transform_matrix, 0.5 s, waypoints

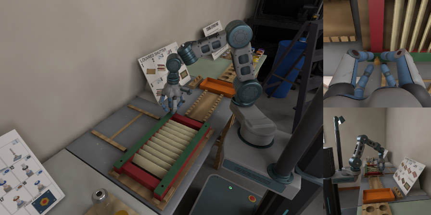R 484 42 85, 0 1 -100, 72 69 0, 34, tips 0 -26 157, 27 0 157, 0 27 158, -27 0 157. Base. Camera 84 774 696, 43 -68 -59, -84 -54 1
matrix: -0.691 0.723 -0.002 0.484 0.723 0.691 0.006 0.042 0.005 0.003 -1.000 0.085; gripper: 0.034; thumb: 0.000 -0.026 0.157; index: 0.027 0.000 0.157; middle: 0.000 0.027 0.158; ring: -0.027 0.000 0.157
base: 0.000 0.000 0.000

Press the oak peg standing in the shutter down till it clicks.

matrix: -0.691 0.723 -0.002 0.483 0.723 0.691 0.006 0.042 0.005 0.003 -1.000 0.103; gripper: 0.008; thumb: 0.000 -0.014 0.157; index: 0.014 0.000 0.156; middle: 0.000 0.013 0.156; ring: -0.014 0.000 0.156
